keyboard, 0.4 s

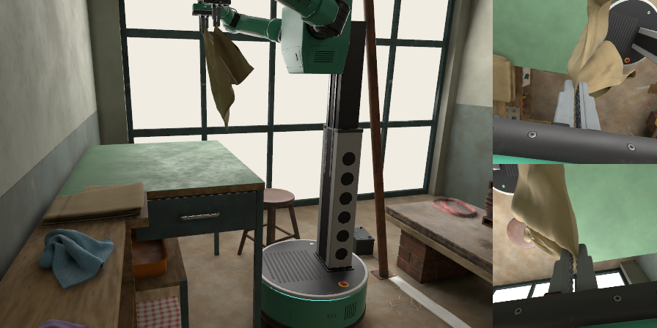R -202 -188 1844, -1 100 0, -96 -1 -28, 6. L -125 -193 1585, 0 100 -1, 96 0 27, 4. Base. Camera 1225, 0 25 97, 100 -1 0

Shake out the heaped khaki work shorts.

R> a7 r11 s5 L> a7 r11 s5 z2
